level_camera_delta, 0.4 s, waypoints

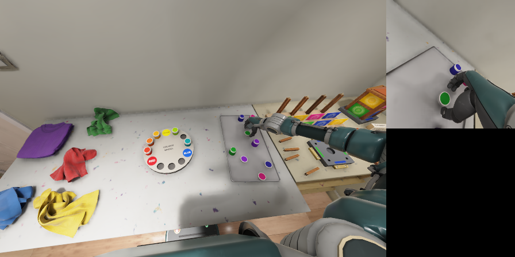R 330 618 454, 1 100 1, -10 -1 100, 47, tips 15 16 124, 23 78 125, 7 78 126, -10 41 66, -21 39 60. Base. Camera 654, 0 79 61, 100 0 0

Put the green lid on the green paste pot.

R500514500500500500500t499500500i500500500m500500500r500500499l499500499 B500500500
